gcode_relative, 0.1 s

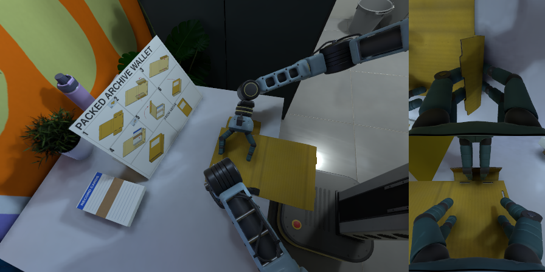R 498 25 30, 0 85 -52, 100 0 0, 80, tips 19 -48 131, 19 48 131, -19 48 131, -19 -48 131. L 497 149 15, 0 -11 -99, 0 99 -11, 0, tips 19 10 127, 19 -4 127, -19 -4 127, -19 9 128. Base. Camera 451 286 644, 25 -43 -87, -95 -29 -13

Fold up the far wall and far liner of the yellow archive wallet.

T1 G91 G1 X0.0 Y0.0 Z0.0 A0.0 B0.0 C0.0 S80.4
T2 G91 G1 X-0.2 Y-1.1 Z1.0 A2.8 B-0.1 C0.0 S0.0
